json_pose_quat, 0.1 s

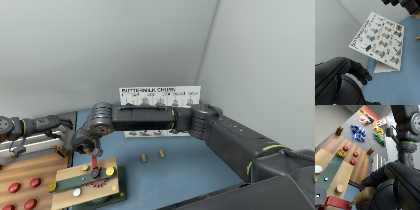R 383 172 296, -4 3 -100, 26 96 2, 15, tips 13 24 104, 20 50 105, 5 53 105, -9 36 47, -18 35 43. L 509 285 253, 9 -15 -98, -49 86 -17, 40, tips 13 -13 104, 20 -65 105, 6 -66 105, -8 -33 55, -18 -33 50. Base. Camera 127 -16 810, 60 -16 -79, -25 -97 0
{"right": {"position": [0.383, 0.172, 0.296], "rotation": [0.021, -0.132, -0.991, -0.013], "gripper": 0.015, "thumb": [0.013, 0.024, 0.104], "index": [0.020, 0.050, 0.105], "middle": [0.005, 0.053, 0.105], "ring": [-0.009, 0.036, 0.047], "little": [-0.018, 0.035, 0.043]}, "left": {"position": [0.509, 0.285, 0.253], "rotation": [0.024, -0.255, 0.963, -0.083], "gripper": 0.040, "thumb": [0.013, -0.013, 0.104], "index": [0.020, -0.065, 0.105], "middle": [0.006, -0.066, 0.105], "ring": [-0.008, -0.033, 0.055], "little": [-0.018, -0.033, 0.050]}, "base": [0.000, 0.000, 0.000]}

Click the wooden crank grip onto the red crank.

{"right": {"position": [0.384, 0.173, 0.286], "rotation": [0.026, -0.128, -0.991, -0.006], "gripper": 0.000, "thumb": [0.014, 0.037, 0.100], "index": [0.019, 0.042, 0.103], "middle": [0.005, 0.046, 0.102]}, "left": {"little": [-0.018, -0.033, 0.049]}}
